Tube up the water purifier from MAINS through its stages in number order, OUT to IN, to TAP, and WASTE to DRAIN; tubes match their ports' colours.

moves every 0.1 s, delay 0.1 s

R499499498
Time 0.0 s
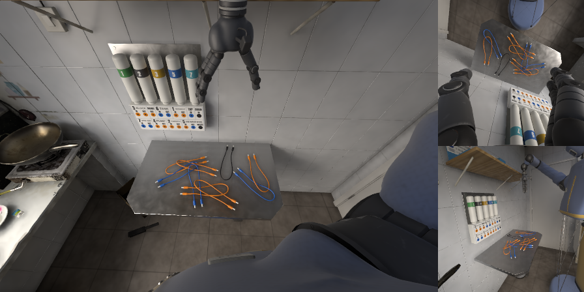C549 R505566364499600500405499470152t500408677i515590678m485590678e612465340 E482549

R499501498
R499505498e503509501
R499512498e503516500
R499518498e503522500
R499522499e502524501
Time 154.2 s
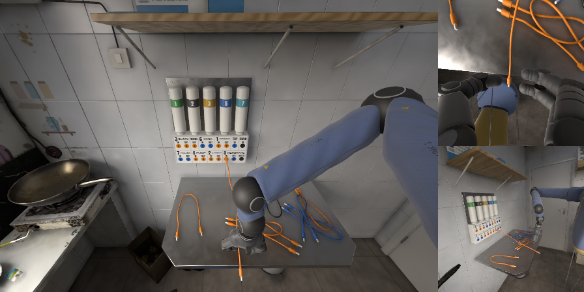C531 R520670335500598518600499504029t500473659i515526660m485526660e610536351 E507531

R498496480483500500500t500502500i500500499m500500499
R498499480492500500500i500497500m500497500
R498499489497500500500t500498500i500499500m500499500
Rt500501499i500497500m500497500
Rt500501500i500499500m500499500
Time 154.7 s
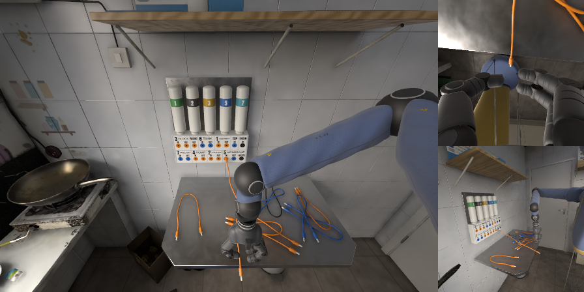C531 R519668327500600492600500503023t500476659i515521660m485521660e616537348 E507531

Rt500503499i500498499m500498499
Rt500501500i500499500m500499500
R499501500t500501500i500500501m500500501
R499512504504500500500i500501501m500501501
R499524508508500500500e496517505
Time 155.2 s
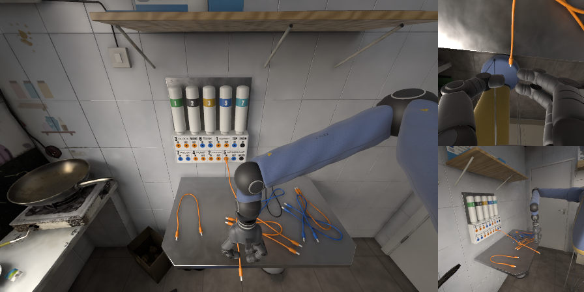C531 R520669327500600491600500503019t500478658i515520660m485520660e616538348 E507531

R499532511512500500500e494524507
R499536512514500501500e492529507
R499536510513500501500
R499534508511499500500
R499529504507500500500
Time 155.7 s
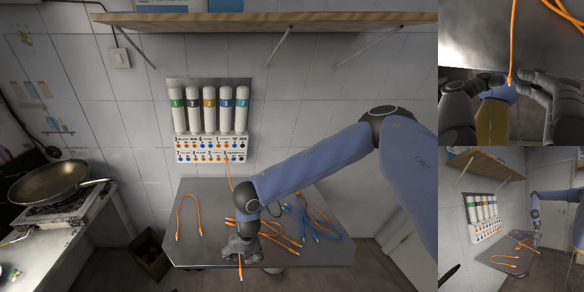C531 R520686333500599510600500504020t500478658i515520660m485520660e611551352 E507531

R499522501
R499515499
R499510499
R499505499
hold
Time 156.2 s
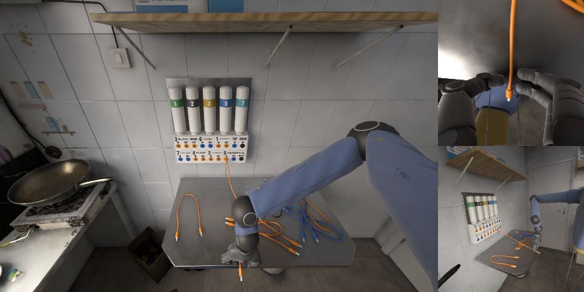C531 R520697335500599516600500504020t500478658i515520660m485520659e610561353 E507531

hold
hold
R499500499t500504501i500496500m500498502
Rt500505501i500495500m500497502
Rt500505500i500495500m500496501
Rt500504500i500495500m500496501
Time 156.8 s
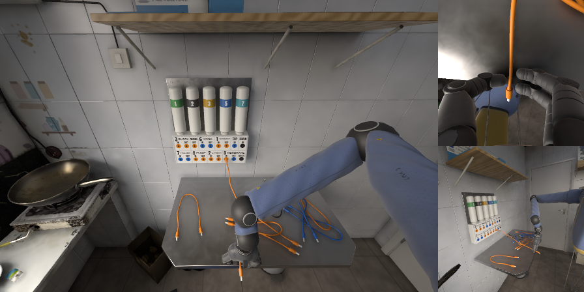C531 R520697335500599516600499504014t500481659i515518660m485519659e609561353 E507531

Rt500503500i500495500m500496501
Rt500503500i500495500m500496501
Rt500504500i500495500m500496501
Rt500504500i500495500m500496501
Rt500504499i500494499m500496501
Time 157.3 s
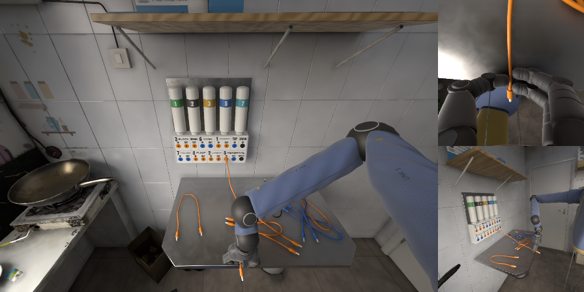C531 R520697335500599516600500504003t500486659i515511661m485513659e610561353 E507531

Rt500500499i500493499m500501501
Rt500502498i500497498m500499500
Rt500504497i500496497m500498499
R499500499t500505497
R499496499
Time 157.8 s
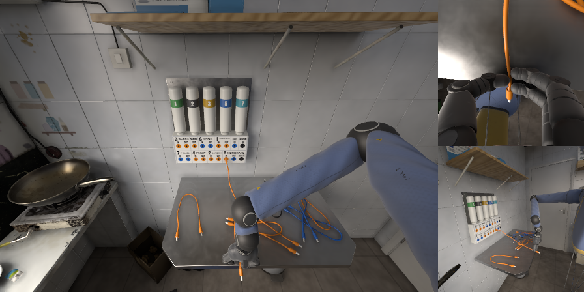C531 R520697335500599516600500504001t500486659i515509661m485511659e610561353 E507531

R499490499t500505498
R499483499e504486498
R499478499e503479498
R499476499
R499477499
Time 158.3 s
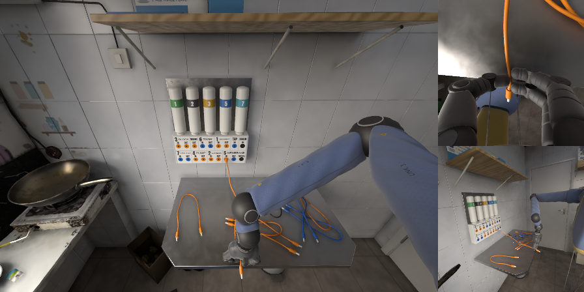C531 R520691335499599517600500504001t500487659i515509661m485511659e610555353 E507531

R499485499
hold
hold
hold
hold
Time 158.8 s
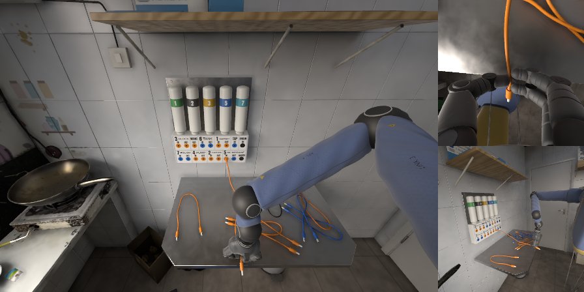C531 R520685335500599516600500504001t500487659i515509661m485511659e610550353 E507531

R498481500
R497464503500501500500
R489456517499508499500
R481459532498518499500e485461499
R478464539497528498500e479469503
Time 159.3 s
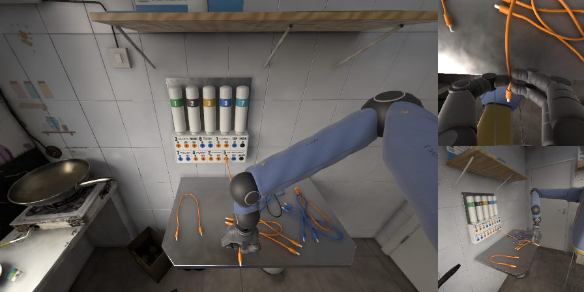C531 R517671340501599516600500495001t500487659i515509661m485511659e609540352 E507531

R479472536496535498500e479480504
R481478532496538499500e476473502
R483479530497539500500e478471500
R483478530497539501500e482476499
R484480529497538501500e485479498
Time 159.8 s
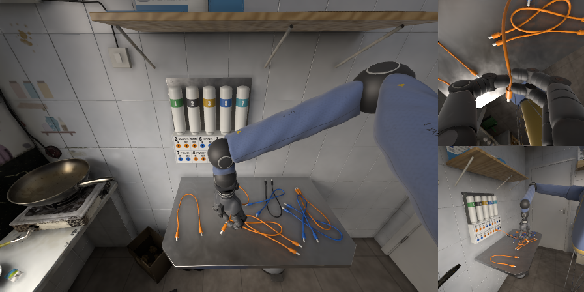C531 R508658358509599504576496435000t500487659i515509661m485511659e596524353 E507531

R484480531497539502500e490487498
R483479531497539502500e498499500
R483480530498538503500e503508502
R484480530498538503500e505509502
R484480530499538504500
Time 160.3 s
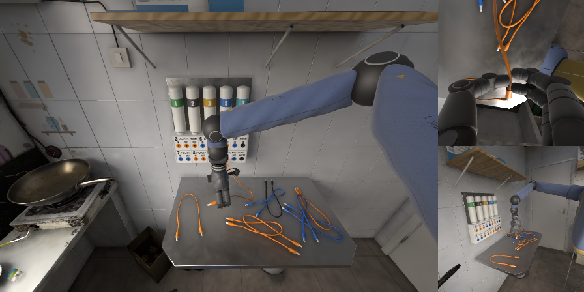C531 R499647374504600493514492401000t500487659i515509661m485511659e592519352 E507531

R483480530499539504500
R483483529500538504500
R483485530500538504500
R482486532501539504500e499514504
R481489532502538504500e498513504
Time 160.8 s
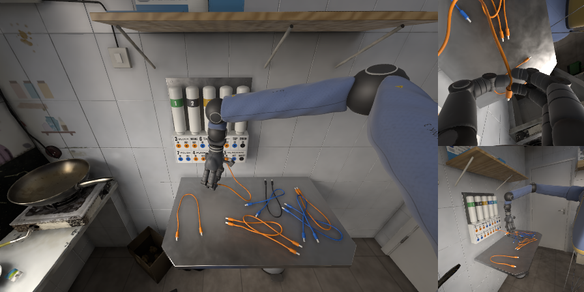C531 R491638391491599492446489417000t500487659i515509661m485511659e594525353 E507531

R481492532503538504500e495514505
R481495532503538504500e493516506
R481498534503539504500e488516507
R480501537504537503500e481501505
R480507543504530502500e470499507
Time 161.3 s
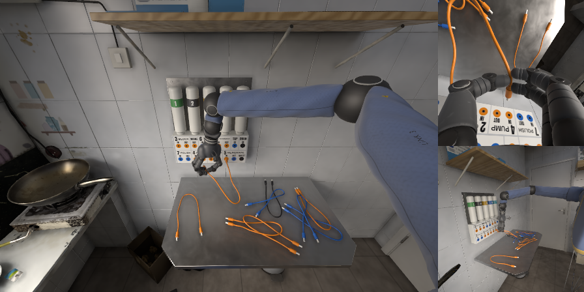C531 R481636410484599505405486471000t500487659i515509661m485511659e591531356 E507531

R479511547503521501500e466509509
R485516538502511501500e472517509
R492516527e482515506
R497512517
R498508510
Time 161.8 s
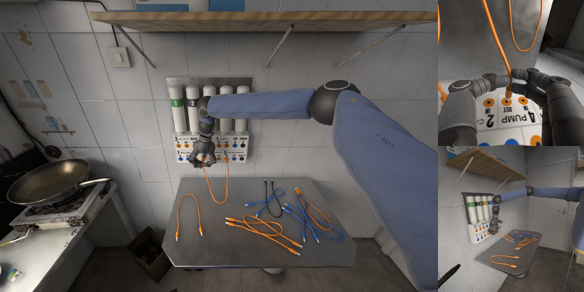C531 R475643429484598511401485498000t500487659i515509661m485511659e577534359 E507531

R498503504
hold
hold
hold
hold
R500501501502500500500
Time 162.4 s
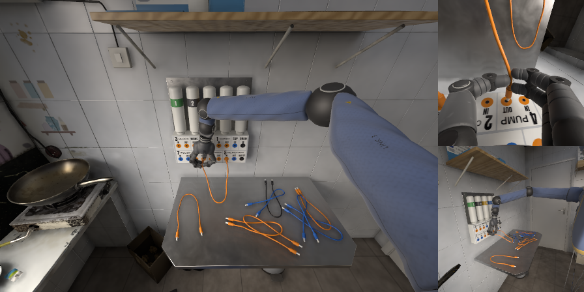C531 R474645432484598512401485497000t500487659i515509661m485511659e575536360 E507531

R500503503504499500500
R501503503505499499500
R500502502504499499500
R499501501
R499500500501500500500
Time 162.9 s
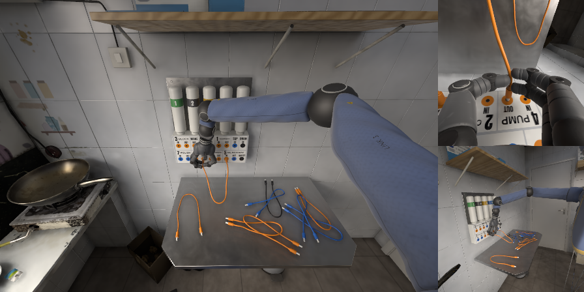C531 R475646433485597518401486495000t500487659i515509661m485511659e576537360 E507531

hold
hold
hold
R500499499
R500499500
R500499501
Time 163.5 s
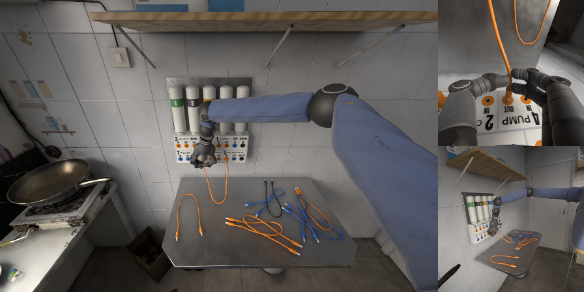C531 R475647434485597519401486495000t500487659i515509661m485511659e577537360 E507531

R499500502
R498501502
R498501502
R499501503
R499500503
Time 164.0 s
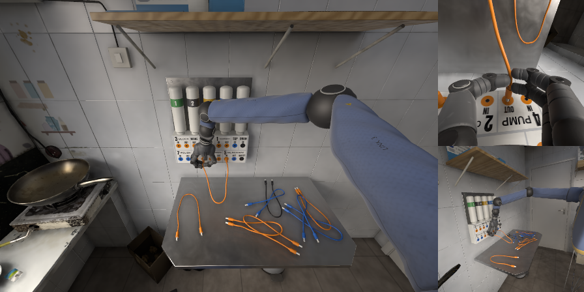C531 R475648435485597518401486495000t500487659i515509661m485511659e576538360 E507531

R500499504
hold
R501498505t500503498
R501498506
hold
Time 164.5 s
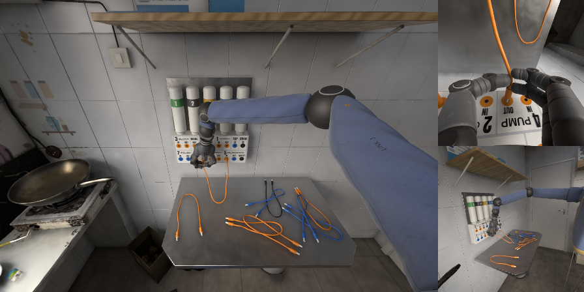C531 R475648436485597518401486494000t500488659i515509661m485511659e576538361 E507531

hold
hold
hold
R503498507
R504498508
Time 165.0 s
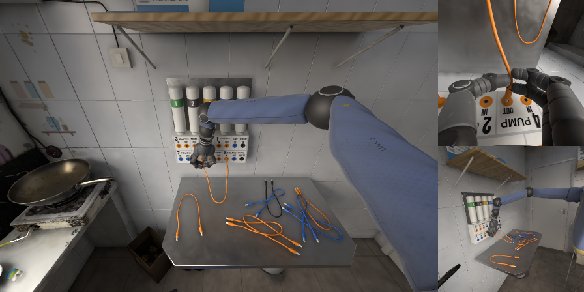C531 R474648436485597518401486494000t500488659i515509661m485512660e576538361 E507531

R504496509
R504493510
R504495512
R503497513
R503497514
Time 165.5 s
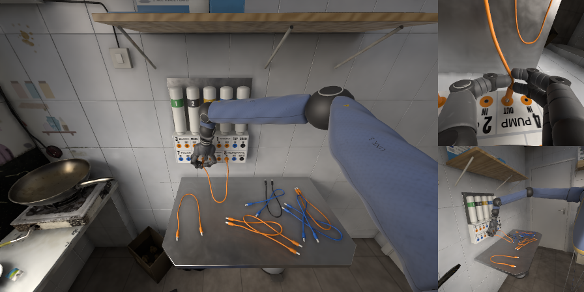C531 R475648437485597518401486493000t500489658i515509661m485514661e576539362 E507531

R502496510
hold
hold
hold
hold
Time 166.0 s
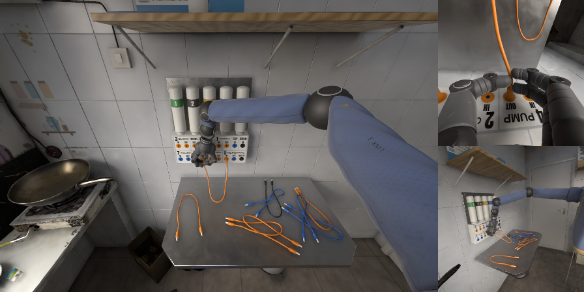C531 R475648439485597518401486494000t500489657i515509661m485513660e575538361 E507531

hold
hold
R501498503
R501498501i500497498
Rt500499500i500499498m500498499
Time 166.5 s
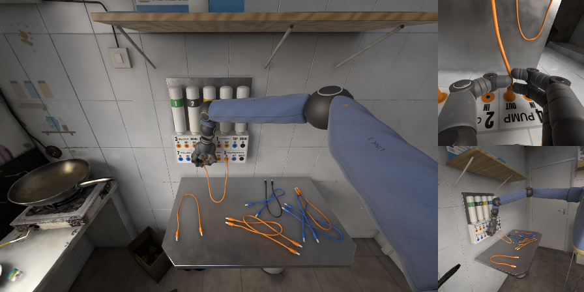C531 R475648439485597519401486494000t500489657i515509661m485513660e575538361 E507531

Rt500496501i500504499m500501500
Rt500494502i500507500m500503500
Rt500494502m500503500
Ri500505500m500503500
Ri500503499m500503500
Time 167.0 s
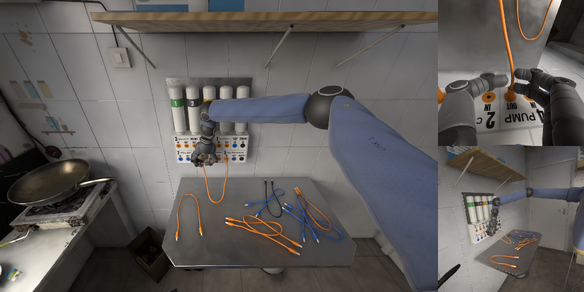C531 R476648438485597519401486494009t500483659i515516661m485515660e575538361 E507531

hold
R499498500500499499500m500502501
R498499499503496494500i500499500
R498500498506491488500
R497500496508487483500i500498500e463478499
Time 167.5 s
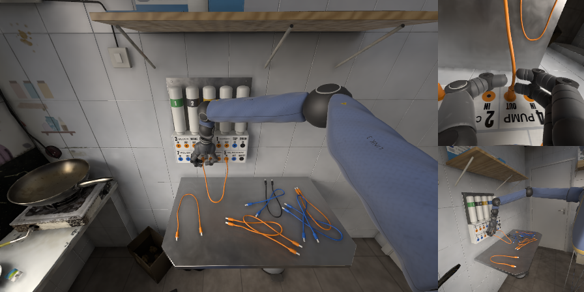C531 R476648438489597521401491490013t500482659i515518660m485517660e573537360 E507531

R498500495508484481500m500499500
R499500496507480483500
R500500499504479485500
R502499501502482489500
R500499500501487493500
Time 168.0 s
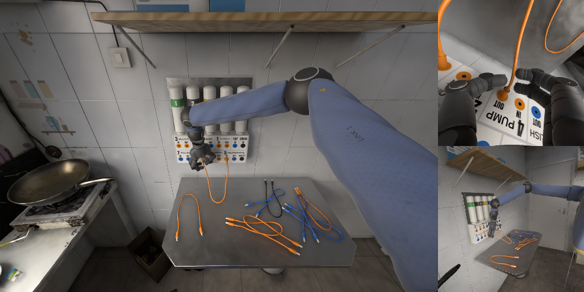C531 R476648438508595532412522458012t500482659i515516660m485516660e558527359 E507531

R500499500500493496500i500499501
hold
hold
R500499499
Ri500498499
hold
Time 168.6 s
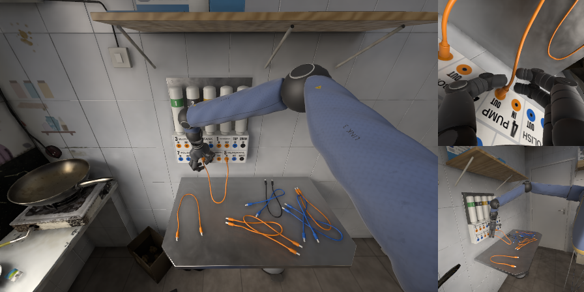C531 R477648438510594532417526451012t500482659i515517661m485516660e554525359 E507531

R499499499t500505500i500494499m500496500
Rm500495500
R498499500t500505500i500494500m500495500
R499498503t500504500i500495500m500495500
R499498506t500504499i500499499m500495500
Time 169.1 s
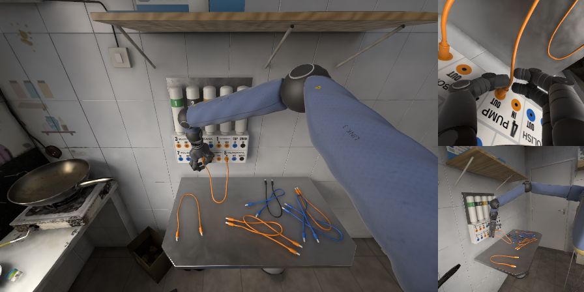C531 R476648438510594532417526451003t500486659i515513661m485511660e554525359 E507531

R499499508t500505499m500495500
R498499509t500505499m500499499
R499500509t500502500i500499500
R500500509t500506496i500493497m500492496
R500500510t500512491i500486493m500485492
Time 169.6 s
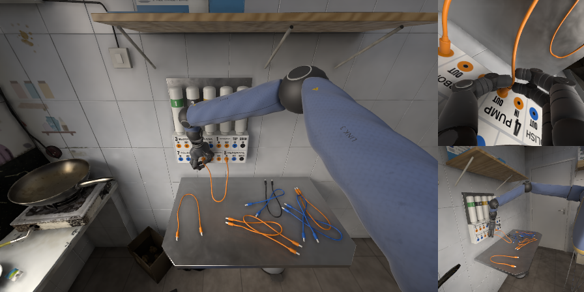C531 R476648441510594532417526451000t500491659i515515660m485512661e553526360 E507531

R500499510t500517487i500482490m500480489
R501499509i500484492
R501499509i500486493
hold
Rt500514490
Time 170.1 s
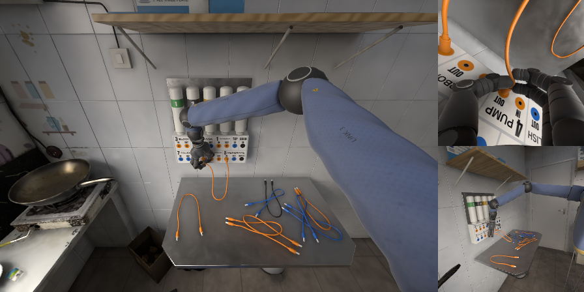C531 R477648443510594533417526450000t500493656i515510657m485512660e553527360 E507531

hold
hold
hold
R500499503
R499499498i500488494e500499499
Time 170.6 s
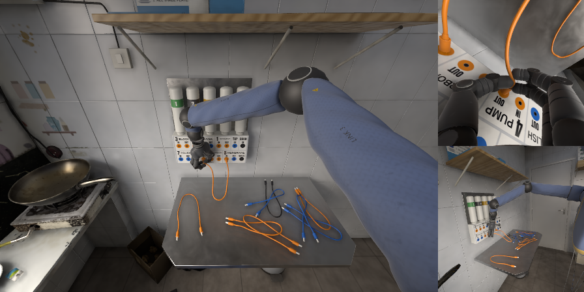C531 R477648442510594533418526450000t500493656i515509657m485512660e553527361 E507531

R499499497t500508494i500493497m500487494e498498499
R500499498t500495500i500503501m500499498
R500499499500501500500t500486503i500510502m500508500
Rt500485503i500512503m500510500
Ri500510502m500510501
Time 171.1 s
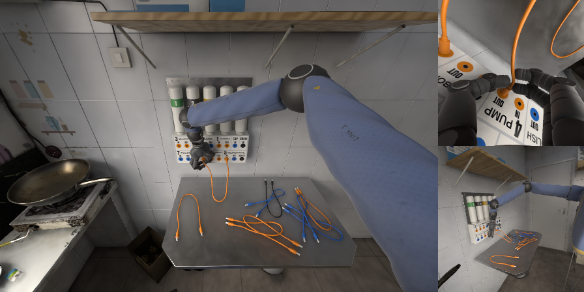C531 R477649441510594533417526451009t500484658i515516659m485515659e554525359 E507531

Rt500496500i500506501m500504500
Ri500503501m500501500
R498496497t500501500i500499500m500499500
R499486488i500497500
R500475478
